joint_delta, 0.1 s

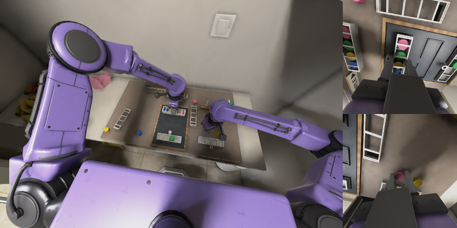R joints 78 52 86 124 -74 -99 75, 391 -149 42, 1 0 -100, 48 -87 1, 26. L joints 124 3 36 94 -32 -55 -21, 487 52 60, 0 2 -100, -100 2 0, 35. Torso joints 779. Base. Head 9 59. Camera 115 10 629, 51 8 -86, 15 -99 0

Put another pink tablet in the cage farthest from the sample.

R515497516503541472509497 L480499496491489517490494 B500500500 E500500
